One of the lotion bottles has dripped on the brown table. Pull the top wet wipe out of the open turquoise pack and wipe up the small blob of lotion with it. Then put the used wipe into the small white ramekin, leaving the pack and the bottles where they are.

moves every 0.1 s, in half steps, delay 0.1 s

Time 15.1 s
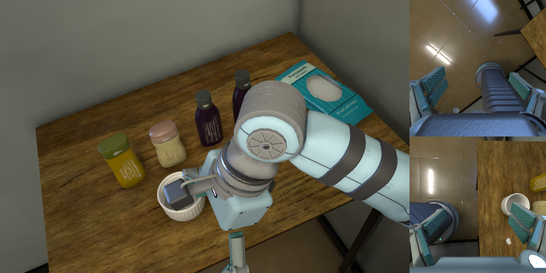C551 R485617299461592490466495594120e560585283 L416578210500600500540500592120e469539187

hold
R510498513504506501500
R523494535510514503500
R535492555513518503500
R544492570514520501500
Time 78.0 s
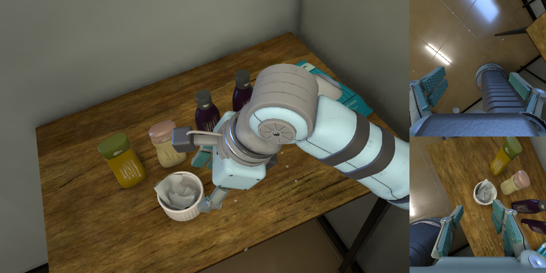C551 R486615318456588517506484598060e561593291 L416590210500600500540500592120e469550187

hold
hold
hold
hold
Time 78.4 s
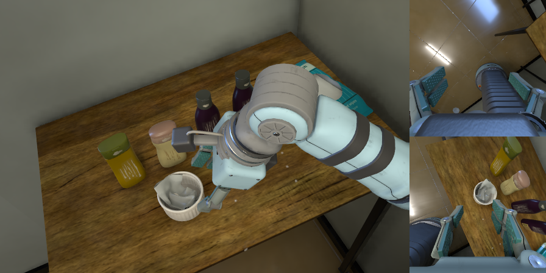C551 R486615318456588517506484598060e561593291 L416590210500600500540500592120e469550187

hold
hold
hold
hold
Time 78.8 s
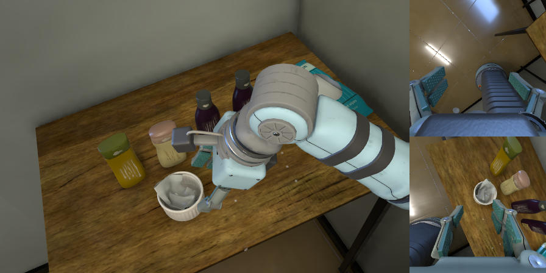C551 R486615318456588517506484598060e561593291 L416590210500600500540500592120e469550187

hold
hold
hold
hold
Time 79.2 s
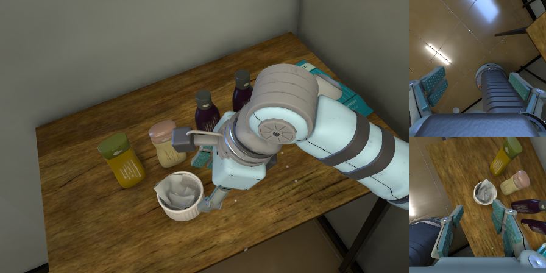C551 R486615318456588517506484598060e561593291 L416590210500600500540500592120e469550187

hold
hold
hold
hold
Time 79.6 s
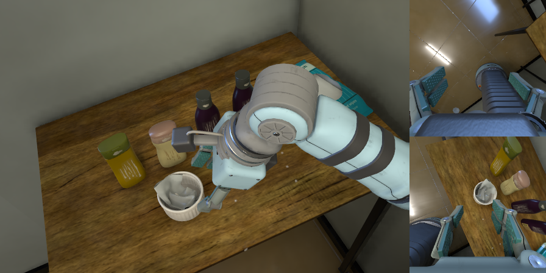C551 R486615318456588517506484598060e561593291 L416590210500600500540500592120e469550187

hold
hold
hold
hold
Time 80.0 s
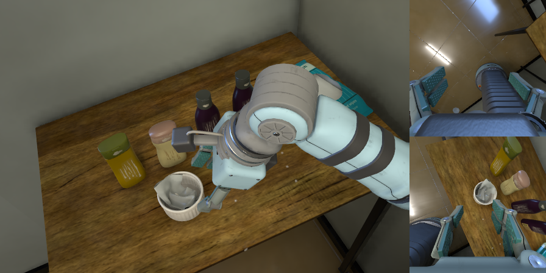C551 R486615318456588517506484598060e561593291 L416590210500600500540500592120e469550187

hold
hold
hold
hold
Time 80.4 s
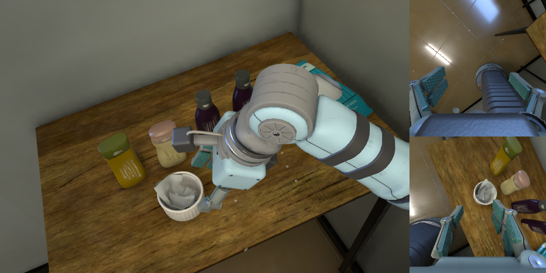C551 R486615318456588517506484598060e561593291 L416590210500600500540500592120e469550187

hold
hold
hold
hold
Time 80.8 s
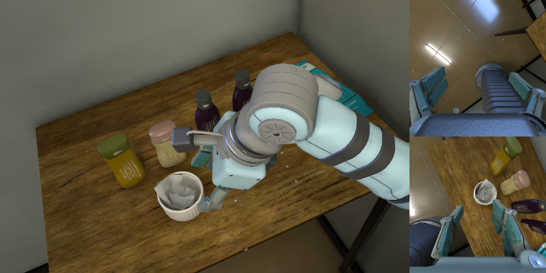C551 R486615318456588517506484598060e561593291 L416590210500600500540500592120e469550187

done
